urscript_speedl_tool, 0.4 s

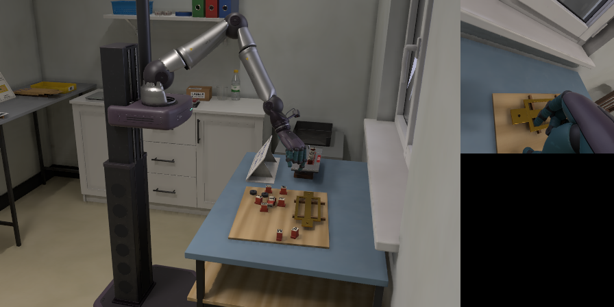R 246 635 1632, -1 100 0, 64 0 -77, 20, tips 15 22 124, 15 72 126, 6 43 74, -10 40 66, -22 39 59. Base. Camera 750, 0 34 94, 100 -1 0

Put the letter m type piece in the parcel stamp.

speedl(in_tool([-0.218, 0.183, 0.000, 0.00, -0.01, 0.71]), a=5)
rq_move(200)
set_thumb([0.000, 0.000, 0.000])
set_index([0.000, 0.000, 0.000])
set_middle([0.000, 0.000, 0.000])
set_ring([0.000, 0.000, 0.000])
set_little([0.000, 0.000, 0.000])
set_base([0.000, 0.000, 0.000])
